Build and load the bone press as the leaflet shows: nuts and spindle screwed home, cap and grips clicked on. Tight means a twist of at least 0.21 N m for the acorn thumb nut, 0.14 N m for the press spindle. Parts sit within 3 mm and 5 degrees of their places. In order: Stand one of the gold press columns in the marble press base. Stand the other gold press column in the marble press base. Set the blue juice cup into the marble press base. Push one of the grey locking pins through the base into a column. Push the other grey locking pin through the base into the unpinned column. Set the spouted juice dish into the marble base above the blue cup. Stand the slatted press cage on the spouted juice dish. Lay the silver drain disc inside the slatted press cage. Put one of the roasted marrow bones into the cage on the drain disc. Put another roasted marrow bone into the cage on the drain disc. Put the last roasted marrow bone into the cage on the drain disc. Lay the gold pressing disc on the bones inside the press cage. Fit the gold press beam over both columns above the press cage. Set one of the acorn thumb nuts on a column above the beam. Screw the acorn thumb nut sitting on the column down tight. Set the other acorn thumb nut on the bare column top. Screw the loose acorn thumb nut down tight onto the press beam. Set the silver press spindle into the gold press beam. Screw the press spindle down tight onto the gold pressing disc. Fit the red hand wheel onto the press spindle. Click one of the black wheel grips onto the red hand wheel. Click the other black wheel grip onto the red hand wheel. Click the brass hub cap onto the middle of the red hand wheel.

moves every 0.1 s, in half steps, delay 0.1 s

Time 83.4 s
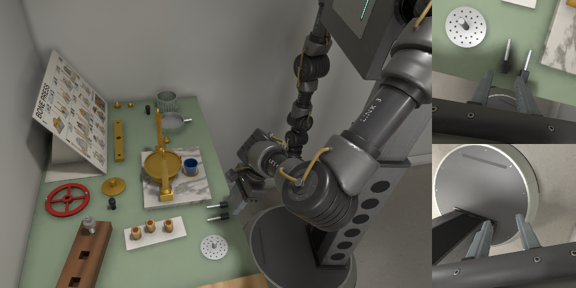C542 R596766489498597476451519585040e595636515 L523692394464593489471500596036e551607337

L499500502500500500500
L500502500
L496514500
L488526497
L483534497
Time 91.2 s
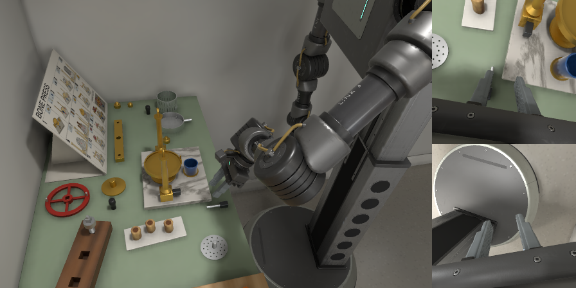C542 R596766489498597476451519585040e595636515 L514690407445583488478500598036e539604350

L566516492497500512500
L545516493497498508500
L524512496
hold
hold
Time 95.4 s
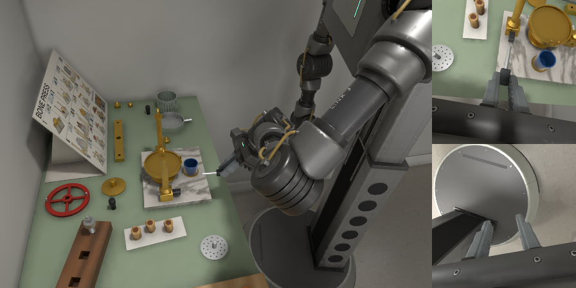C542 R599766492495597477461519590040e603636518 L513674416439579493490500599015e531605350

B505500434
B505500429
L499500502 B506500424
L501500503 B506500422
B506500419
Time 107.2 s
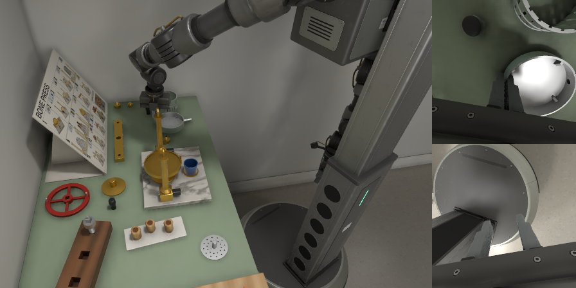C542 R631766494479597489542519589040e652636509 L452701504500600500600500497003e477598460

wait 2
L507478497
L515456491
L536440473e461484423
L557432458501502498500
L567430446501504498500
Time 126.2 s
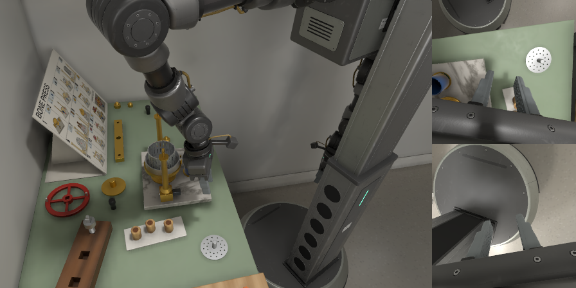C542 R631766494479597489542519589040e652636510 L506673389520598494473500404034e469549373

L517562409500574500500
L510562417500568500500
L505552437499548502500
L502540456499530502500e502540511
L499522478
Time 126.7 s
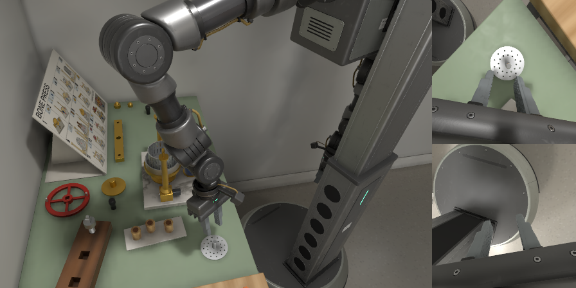C542 R631766494479597489542519589040e652636510 L509688369514598485429500429034e470563376

hold
L500498500500500500500
L502498501
hold
hold
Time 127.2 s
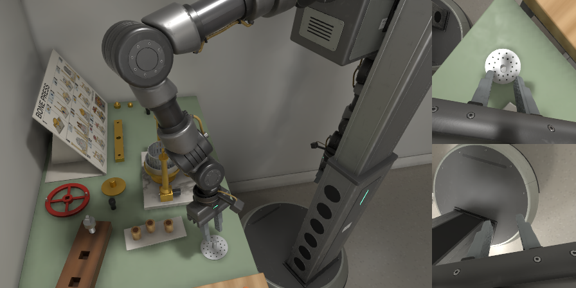C542 R631766494479597489542519589040e652636510 L509689369514598485428500431034e470564376

hold
L504516498
L506532494
L509540494
L506538494
L505534496
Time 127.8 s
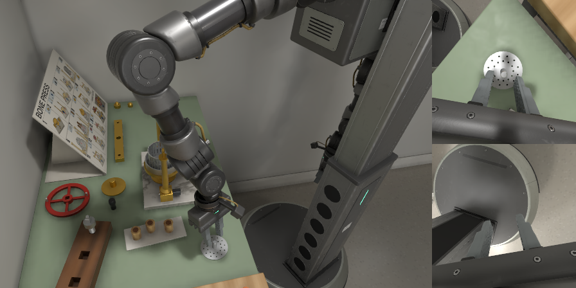C542 R631766494479597489542519589040e652636510 L510696368514598485428500431034e471572378

L505528496
L504516498
hold
L500500500500498500500
L500498500500498500466
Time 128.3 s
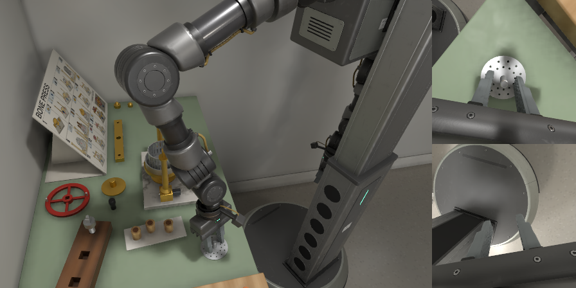C542 R631766494479597489542519589040e652636510 L511701367514598485428500430034e472576379

L500498500500500500500
hold
hold
hold
hold
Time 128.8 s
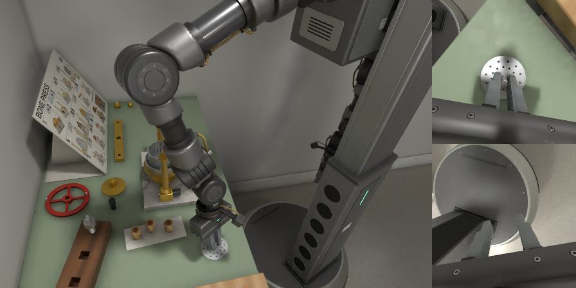C542 R631766494479597489542519589040e652636510 L511700367514598485428500430011e472575379

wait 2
L498478503
L496454510
L496434526
L494420543
L490418560501502498500
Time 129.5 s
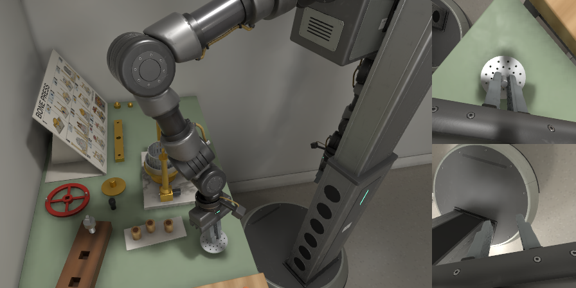C542 R631766494479597489542519589040e652636510 L510690371514598485428500430011e470563376

L488422568
L484430575
L479434579500502500500
L474440583
L467448586
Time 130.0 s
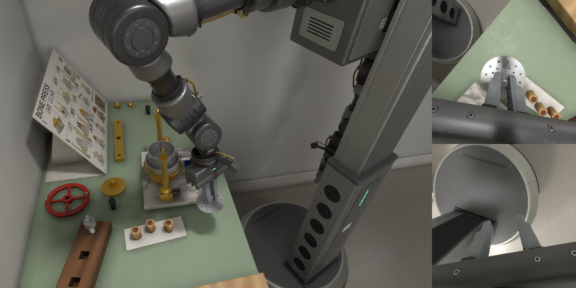C542 R631766494479597489542519589040e652636510 L506670390514598485427500432011e468549374

L458456585
L451462585
L442472584500502500500
L435482580
L428492577
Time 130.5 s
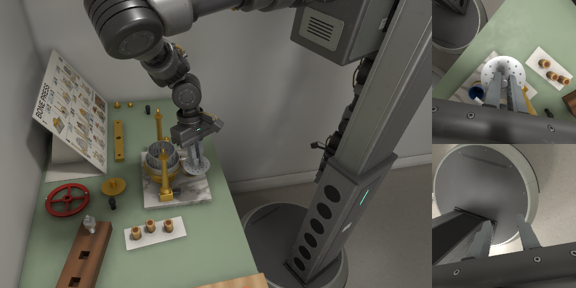C542 R631766494479597489542519589040e652636510 L494660410514598486427501432011e465551379

L423502570498502499500
L419514560e479524548
L423522551499502502500
L440524535
L459522519
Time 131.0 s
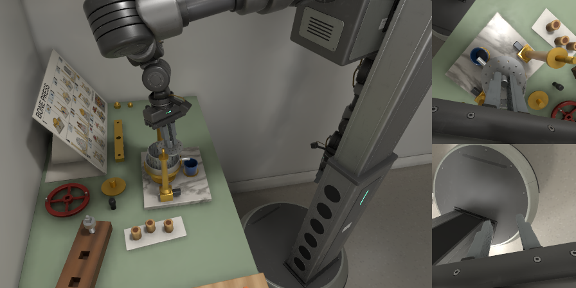C542 R631766494479597489542519589040e652636510 L472663429514598484426500433011e460559392

L479512508
hold
hold
hold
L500500500
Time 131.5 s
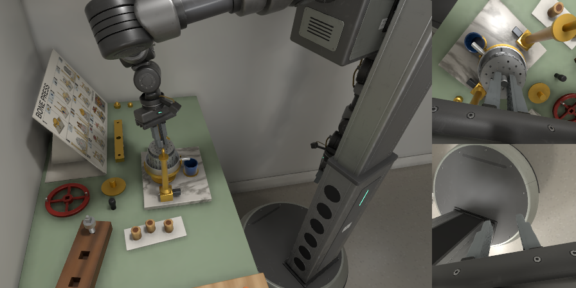C542 R631766494479597489542519589040e652636510 L468665430514598484426500433011e459560394

L500504500
L500508500
L501510498
L503510499
L503510499
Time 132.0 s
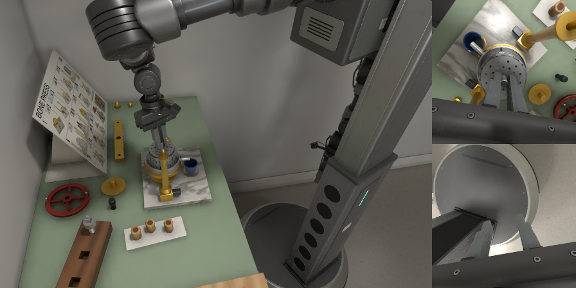C542 R631766494479597489542519589040e652636510 L468667430514598484426500433011e459561394

L500510500502500501500
L500510500
L500510500
L502510501
L502510501
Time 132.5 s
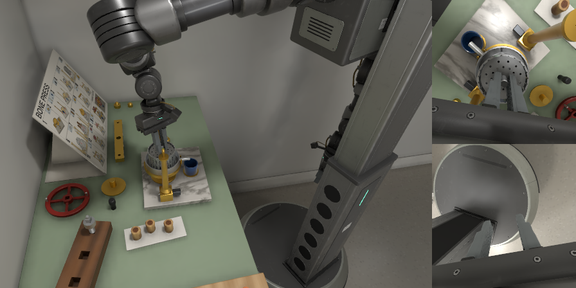C542 R631766494479597489542519589040e652636510 L468670430513598485426500433011e460562395

L500510500
L500510500
L500510500
L500510500
L500510500
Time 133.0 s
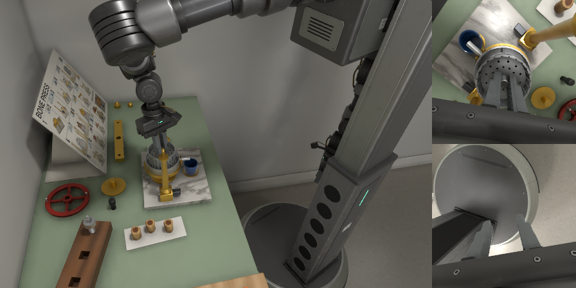C542 R631766494479597489542519589040e652636510 L468673430513598485426500433011e460564396

L502510501
L502510501
L500510500
L500510500
L500510500
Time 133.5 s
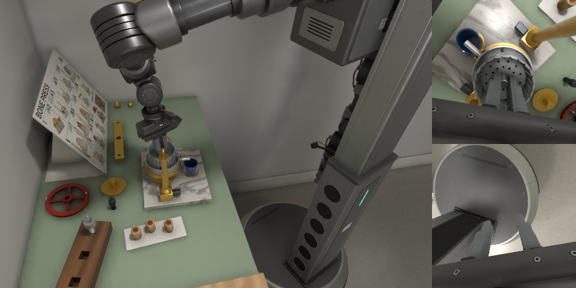C542 R631766494479597489542519589040e652636510 L468677430513598485426500433011e460566397

L500510500
L500510500
L500510500
L502510501
L502510501
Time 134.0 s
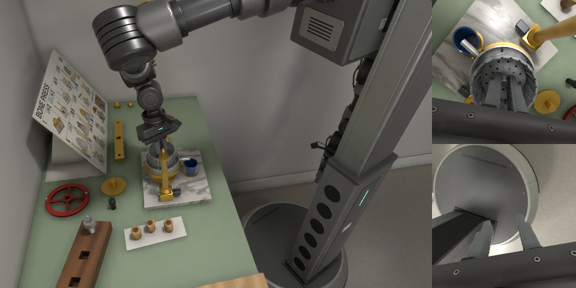C542 R631766494479597489542519589040e652636510 L468680430513598485426500433011e460568398

L500510500
L501510498
L501506498
L500502500
L500498500
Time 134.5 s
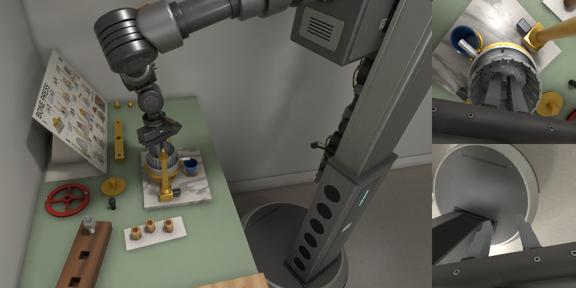C542 R631766494479597489542519589040e652636510 L468682430513598485426500433011e460569399

hold
hold
hold
hold
hold
L500500500500500500513
